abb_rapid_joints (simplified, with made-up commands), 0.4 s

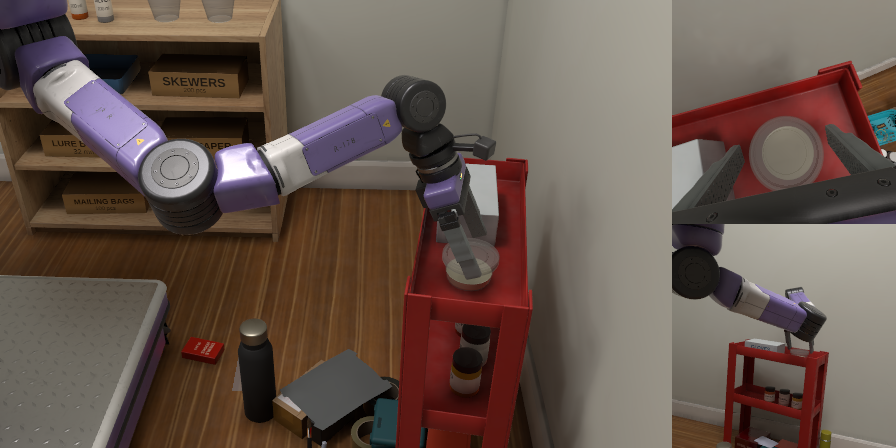R joints -135 -71 110 79 52 -85 -143, 1011 -127 573, 41 -8 -91, -18 -98 0, 102. Torso joints 30. Camera 853 -1076 1256, -5 83 -56, 100 6 -1
MoveAbsJ [-135.2,-71.2,109.8,79.2,51.8,-85.1,-142.9], v10, fine, tool0;
g_MoveTo 101.7;
Set_torso [30.4];

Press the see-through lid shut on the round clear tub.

MoveAbsJ [-135.4,-71.7,110.1,79.2,52.2,-85.5,-142.8], v10, fine, tool0;
g_MoveTo 102.7;
